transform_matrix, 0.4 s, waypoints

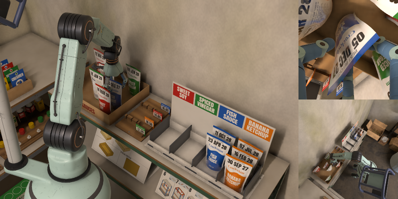R 455 24 139, 3 1 -100, 97 -26 2, 47, tips 0 -32 146, 28 16 146, -26 15 147. Base. Camera -719 -572 1146, 72 26 -64, 33 -94 -1
matrix: 0.257 0.966 0.028 0.455 0.966 -0.257 0.011 0.024 0.017 0.024 -1.000 0.139; gripper: 0.047; thumb: 0.000 -0.032 0.146; index: 0.028 0.016 0.146; middle: -0.026 0.015 0.147
base: 0.000 0.000 0.000

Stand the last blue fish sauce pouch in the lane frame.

matrix: 0.258 0.966 0.028 0.455 0.966 -0.258 0.010 0.025 0.017 0.024 -1.000 0.124; gripper: 0.033; thumb: 0.000 -0.025 0.146; index: 0.022 0.013 0.146; middle: -0.018 0.010 0.147
